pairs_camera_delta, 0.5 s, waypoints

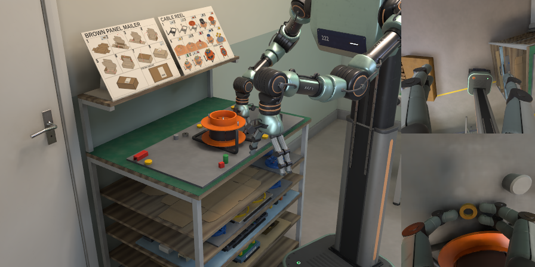R 187 -2 2104, -3 94 35, 59 30 -75, 34, tips 0 -26 130, 12 26 130, -12 25 131. L 196 76 1275, 4 92 40, -53 -32 79, 126, tips 0 75 145, 12 -74 147, -12 -74 147. Base. Camera 853, -4 -92 -40

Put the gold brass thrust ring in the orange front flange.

R: position x=+0 y=+0 z=+1 rotation rx=+0.1 ry=+0.1 rz=-0.4 grip=-13 thumb thumb_x=+0 thumb_y=+5 thumb_z=+0 index index_x=+0 index_y=-8 index_z=+0 middle middle_x=+0 middle_y=-9 middle_z=+0 | L: position x=+0 y=-1 z=+0 rotation rx=+0.2 ry=+0.0 rz=+0.0 | base forward=+0 left=+0 turn_left=+0.0
